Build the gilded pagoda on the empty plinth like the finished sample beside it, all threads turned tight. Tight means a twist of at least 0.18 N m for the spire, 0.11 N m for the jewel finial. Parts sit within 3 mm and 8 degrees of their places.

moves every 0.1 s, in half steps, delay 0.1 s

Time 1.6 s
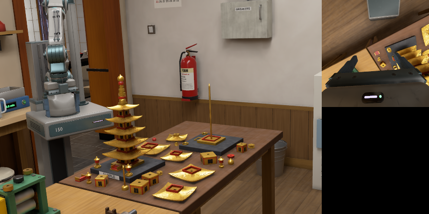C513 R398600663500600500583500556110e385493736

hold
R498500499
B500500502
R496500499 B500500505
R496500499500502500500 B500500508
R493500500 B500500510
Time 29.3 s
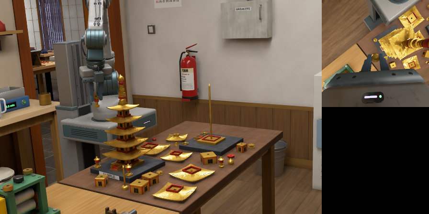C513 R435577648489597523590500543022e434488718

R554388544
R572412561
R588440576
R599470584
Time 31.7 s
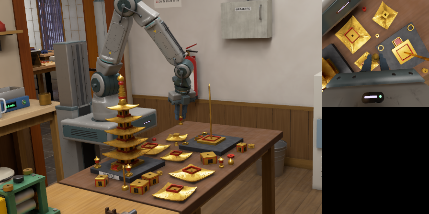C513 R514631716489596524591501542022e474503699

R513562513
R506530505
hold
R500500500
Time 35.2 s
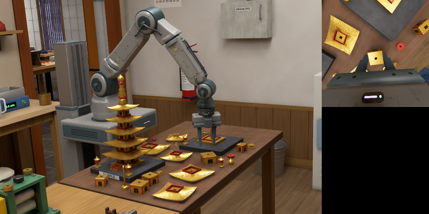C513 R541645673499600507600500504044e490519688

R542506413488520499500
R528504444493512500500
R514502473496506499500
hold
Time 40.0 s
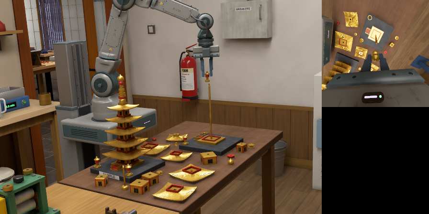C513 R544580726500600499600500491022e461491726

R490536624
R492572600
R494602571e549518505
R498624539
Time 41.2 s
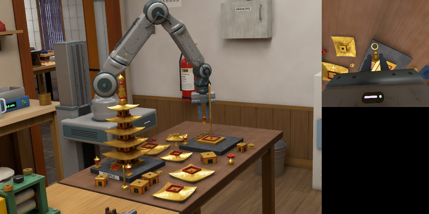C513 R542641754500600500600500491022e495511734

R498510499
hold
hold
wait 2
R501506506
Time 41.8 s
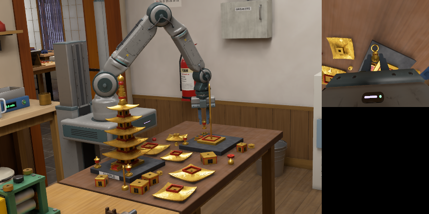C513 R542643754500600500600500491022e496511734

R501514511
R500522513
R500524513
R500520507
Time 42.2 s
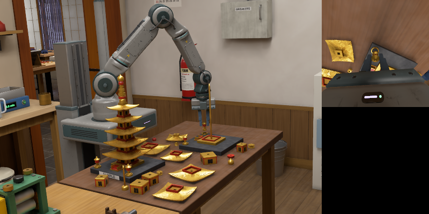C513 R542647756500600500600500491022e498514736

R500514503
R500514500
R500516500
R500512500
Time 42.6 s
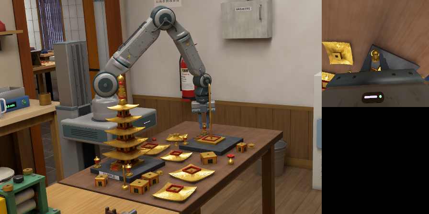C513 R542650757500600500600500491022e500516737

hold
hold
R500500500500500500522
hold
hold
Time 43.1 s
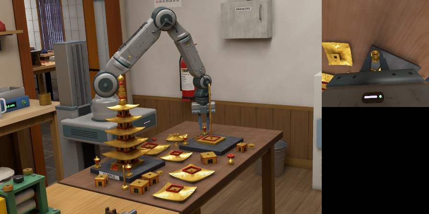C513 R542651757500600500600500491043e501516738

hold
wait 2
R498478499
R500452497e474472478
R499416489503504500500e451452462
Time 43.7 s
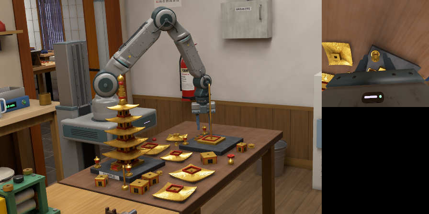C513 R542648757500600500600500491044e498513736

R499390479506510499503
R498372470508514499500
R496366466510516500500
R498364463510516500500
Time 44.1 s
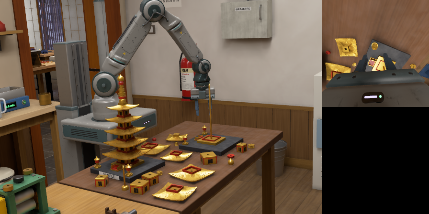C513 R541625752501600504599499484047e481501728

R498362463510516497504
R498364460510518497500
R497368452512522497505
R495386431518532496500
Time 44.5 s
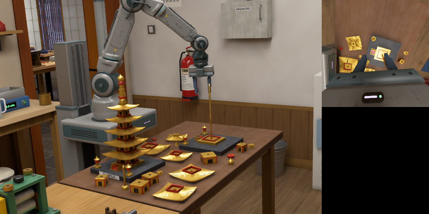C513 R541597744504599511596499472056e462492726

R494406410523542493507
R494440387527552485500
R493468371529558479507
R492490363528562476500
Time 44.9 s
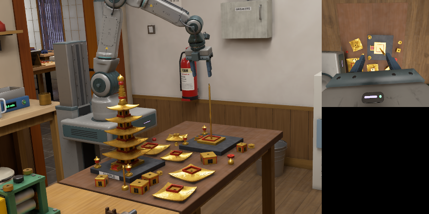C513 R540580725518595524582499443070e448489724

R492502360527562475505
R491528367522560474500
R493558378518554473500
R493592404510544477500
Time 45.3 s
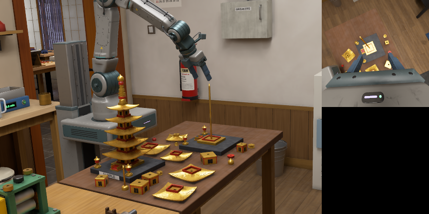C513 R538582697546584528551500414075e447489720

R495618431505532484500
R495632454504522488500
R498638463505516491500
R497638468503514492500
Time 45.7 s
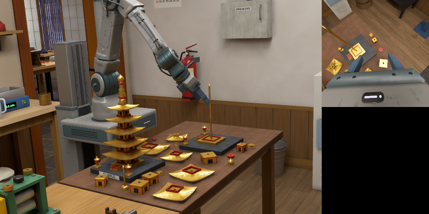C513 R537606683561577520531500405075e458495703

R496638469500514493500
R496634469502514491500
R499626469502514491500
R500598474500512493500
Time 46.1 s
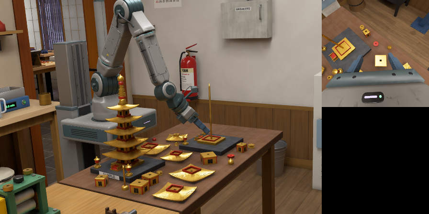C513 R537635676567573515521501402075e472512681

R499566484498508496500
R499532492
hold
hold
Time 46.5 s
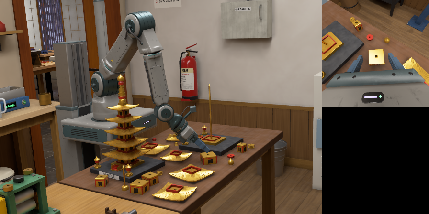C513 R537647673569571512517500401075e478519675

hold
hold
hold
R513506503
R522516504
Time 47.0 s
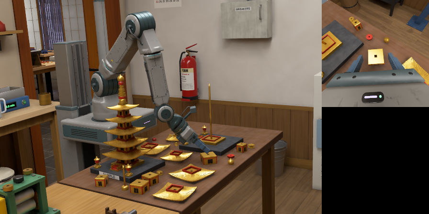C513 R537647673569571512517500401075e478520676

R525530504
R516538502e523536483
R507536500
R500530500
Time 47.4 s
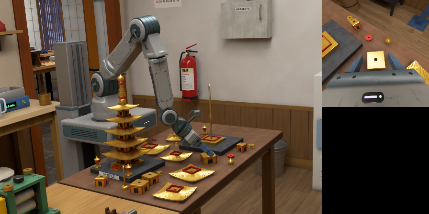C513 R541653673569571512517500401075e483526673

R499518502
R500506500
hold
R500500500500500500488
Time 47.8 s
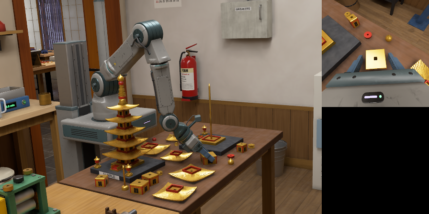C513 R541656673569571512517500401075e484528672

R500500500
hold
hold
R500500500500500500460
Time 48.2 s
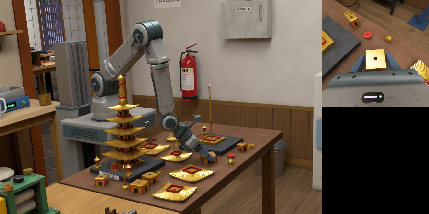C513 R541656673570571512517500401063e484528672

R500500500500500500460
R500500500500500500490
R500500500500500500490
R500500500500500500490
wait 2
R500482500
R500462503
